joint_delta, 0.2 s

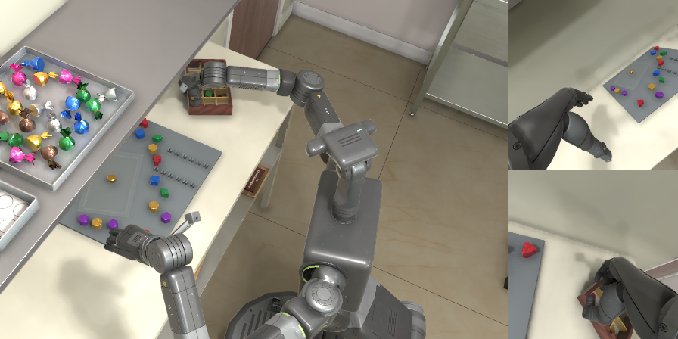R joints 95 64 -80 86 56 -80 63, 588 -469 74, 1 0 -100, 76 -64 1, 15, tips 17 25 107, 18 68 108, 6 44 74, -10 40 66, -21 39 59. L joints 99 58 -49 105 88 -88 30, 495 239 267, 6 -17 -98, -94 33 -11, 96, tips 15 12 123, 21 -106 124, 4 -106 125, -13 -107 122, -28 -104 102. Torso joints 207. Base. Camera 217 907 1495, 5 -63 -77, -96 -24 13

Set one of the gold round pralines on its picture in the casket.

R500449500521517516472501t500501500i500500500m500500499r500500500l500500500 L499501500501500501500500 B500500500
